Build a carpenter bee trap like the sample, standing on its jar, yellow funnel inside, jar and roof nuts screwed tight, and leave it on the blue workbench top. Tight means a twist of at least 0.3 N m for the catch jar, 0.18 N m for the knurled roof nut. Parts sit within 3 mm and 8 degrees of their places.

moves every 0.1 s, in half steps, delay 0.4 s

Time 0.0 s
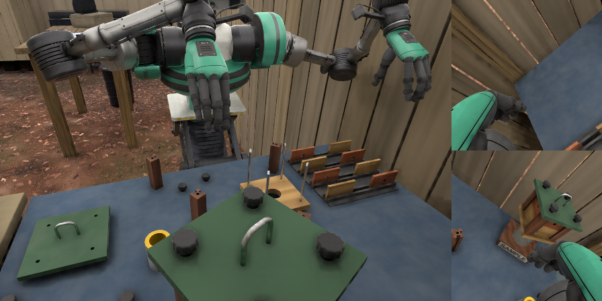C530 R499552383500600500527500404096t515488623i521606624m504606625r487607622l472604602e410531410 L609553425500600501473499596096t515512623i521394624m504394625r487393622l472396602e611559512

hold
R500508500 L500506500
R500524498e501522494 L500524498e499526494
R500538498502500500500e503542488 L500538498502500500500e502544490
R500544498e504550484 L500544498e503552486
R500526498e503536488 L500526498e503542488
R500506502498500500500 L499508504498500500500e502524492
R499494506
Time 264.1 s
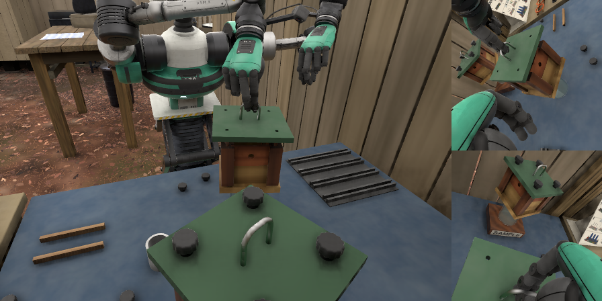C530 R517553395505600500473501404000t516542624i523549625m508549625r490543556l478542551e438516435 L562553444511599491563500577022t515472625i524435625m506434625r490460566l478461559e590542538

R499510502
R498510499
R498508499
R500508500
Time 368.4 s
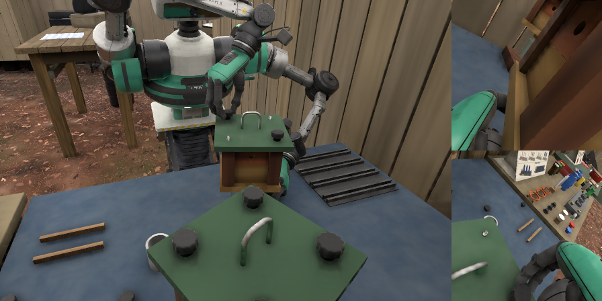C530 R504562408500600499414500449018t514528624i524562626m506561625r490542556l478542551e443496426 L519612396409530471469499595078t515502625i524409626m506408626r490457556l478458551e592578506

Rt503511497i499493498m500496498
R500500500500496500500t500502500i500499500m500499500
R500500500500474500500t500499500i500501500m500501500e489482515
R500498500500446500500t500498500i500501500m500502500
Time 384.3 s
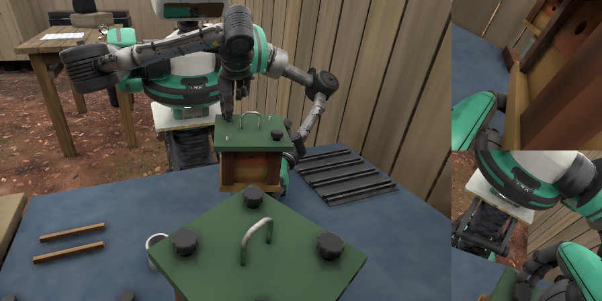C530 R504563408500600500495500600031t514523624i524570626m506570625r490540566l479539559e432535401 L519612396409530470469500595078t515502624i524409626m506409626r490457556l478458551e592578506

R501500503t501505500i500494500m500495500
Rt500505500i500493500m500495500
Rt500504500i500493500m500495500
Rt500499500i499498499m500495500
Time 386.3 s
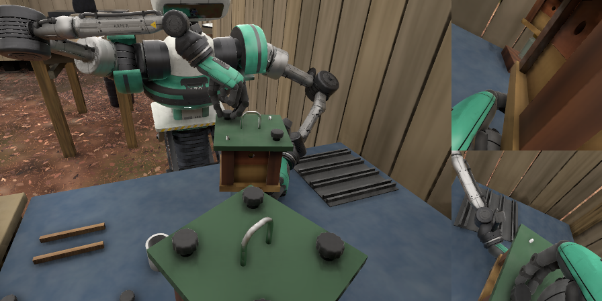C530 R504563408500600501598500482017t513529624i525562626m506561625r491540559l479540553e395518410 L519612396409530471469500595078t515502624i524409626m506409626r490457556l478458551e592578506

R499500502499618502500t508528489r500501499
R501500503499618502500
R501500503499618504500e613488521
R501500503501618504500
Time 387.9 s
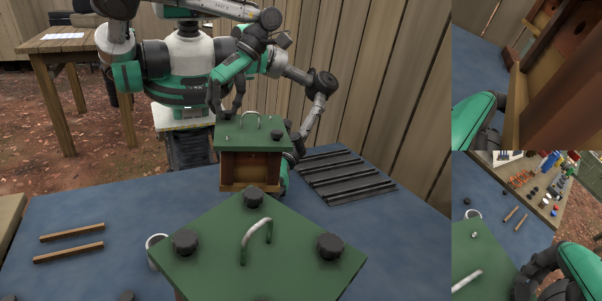C530 R504563409500600499408499461017t514530624i525563626m506560625r490542556l478542551e445499424 L519612396409530471469500595078t515502624i524409626m506409626r490457556l478458551e592578506

Rt500499500i500501500m500501500
Rt500498500i500501500m500502500
Rt500498500i500501500m500502500
Rt500496500i500504500m500504500r500500501
R500500500500480500500t500496500i499506499m500507500r500499502l500499503e492486512
R500500500500454500500r500498506e478476516
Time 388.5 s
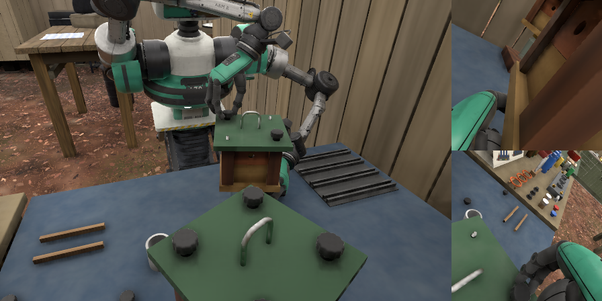C530 R504563409500600499408499461021t514528624i525566626m505562625r490543555l478542550e445499424 L519612396409530471469500595078t515502624i524409626m506409626r490457556l478458551e592578506

R498498499500426500500i499501499m501503500r500499504l501498506
R498498499500404500500t501500500r500499506l500499503
R498500499500392500500i500498500r500499505
R498498499499388497500r500499504l500500502
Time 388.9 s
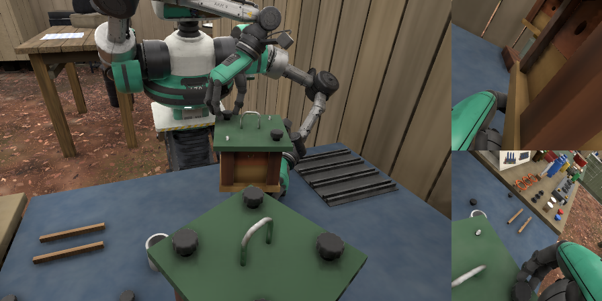C530 R504563409500600500413500451030t514524624i524571626m505568625r490542557l478541552e445498425 L519612396409530471469500595078t515502624i524409626m506409626r490457556l478458551e592578506

R499498497499388497500
R501500498500390500500r500500501e398532466
R501500498500390500500l500500502
R500500500501390498500e401558469
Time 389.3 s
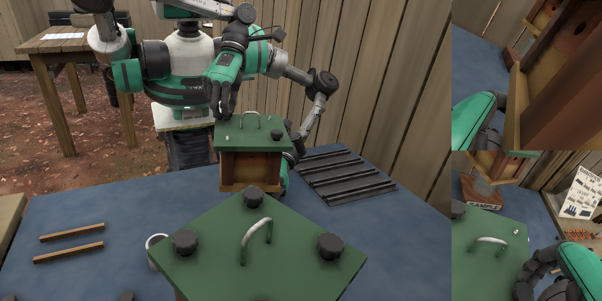C530 R504563409500600500466500406031t515523624i524570625m506570625r490540564l478540556e433496423 L519612396409530471469500595078t515502624i524409626m506409626r490457556l478458551e592578506

R501500498501390498500
R501498498501392498500l501500501
R501500496501396498500e451572475
R501500496501400498500e475584468
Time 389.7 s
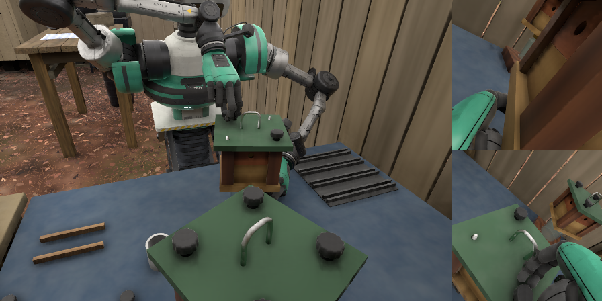C530 R504563409499600500546500411031t515523624i524570625m506570625r490540566l478539559e411502415 L519612396409530471469500595078t515502624i524409626m506409626r490457556l478458551e592578506

R501500496503398499500e504592461
R499500496503396499500
R500502500503394499500
R502500501502392501500
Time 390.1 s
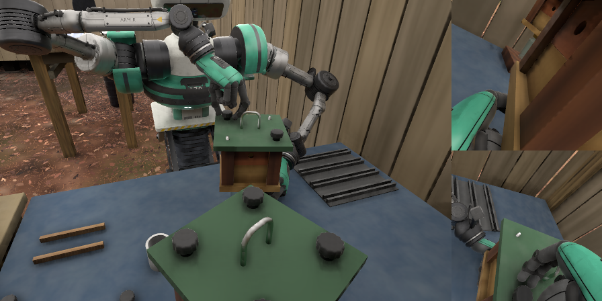C530 R504563408499600499595500470031t515523624i524570625m506570625r490540566l479539560e397517410 L519612396409530471469500595078t515502624i524409626m506409626r490457556l478458551e592578506

R502500501502398501500
R501500503504416501500e574518487
R501500504503442503500
R499500502501472503500
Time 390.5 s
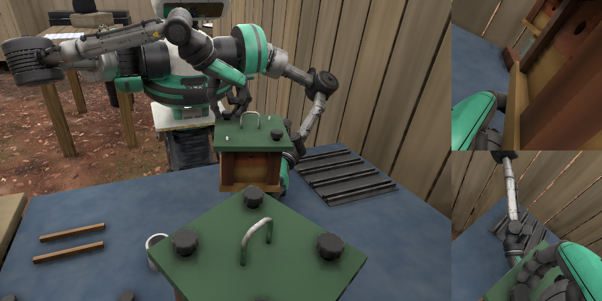C530 R504563408501600499589500545031t515523624i524570625m506570625r490540566l479539560e401533403 L519612396409530470469500595078t515502624i524409626m506409626r490457556l478458551e592578506

hold
hold
hold
Rt500505500i500495500m500496500
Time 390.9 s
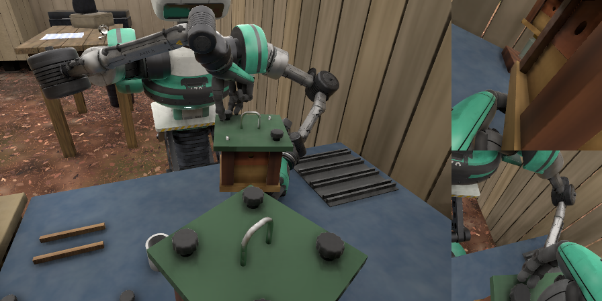C530 R505563408500600500554500584031t515523624i524570625m506570625r490540566l479539560e415538399 L519612396409530471469500595078t516502624i524409626m506409626r490457556l478458551e592578506

R499498502
Ri500495500m500496500
Rt500499500i500495500m500496500
Ri500495500m500496500
R500498500500504500500i499500500m500496500
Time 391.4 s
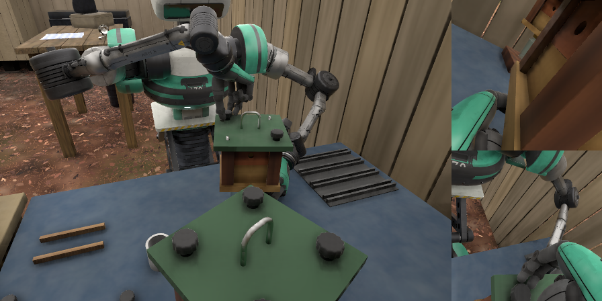C530 R505563408500600500553500585026t515526624i524567625m506568625r490540566l479539560e416538399 L519612396409530470469500595078t516502624i524409626m506409626r490457556l478458551e592578506

R500498500500524500500i500501499m500496500
R498500499500544500500m500495500
R498500499500554500500t500505499i500496499m500498499e449486508
R498498499501556498500t501516496i499491498m499494497r500500498l500500498
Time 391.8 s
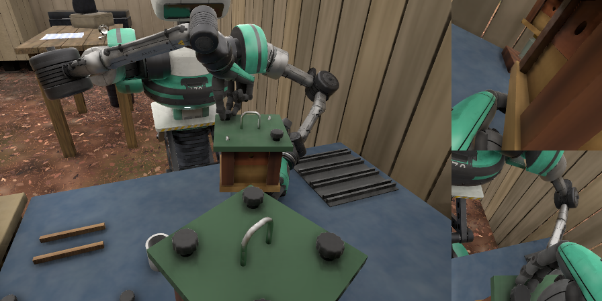C530 R505563408500600501553500585023t515525624i524563626m506563625r490540566l479539560e416538399 L519612396409530470469500595078t516502624i524409626m506409626r490457556l478458551e592578506

R500498500501556498500t503526492i498487496m499489494r500500497
R499500502500554500500t505528490i497486495m499487493l501500497
R499498502500540500500t506524492i497487496m499488494r500500497
R499498502500526500500t506519495i498490497m500491496r500500497l501500498
